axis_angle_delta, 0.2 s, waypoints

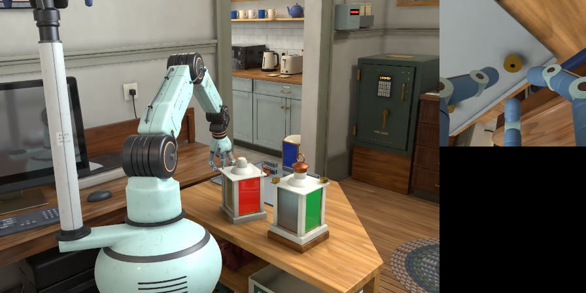R 547 -315 72, 19 -11 -98, 74 67 7, 33, tips 0 -24 146, 21 12 147, -21 12 147. Base. Camera -1111 24 693, 94 -19 -30, -20 -98 -3

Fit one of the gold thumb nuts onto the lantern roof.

position: 0.8 -0.5 -1.8; rotation: 0.47 0.88 0.00 7.6; gripper: 3.3; thumb: 0.0 0.0 0.0; index: 0.0 0.0 0.0; middle: 0.0 0.0 0.0
base: 0.0 0.0 0.0
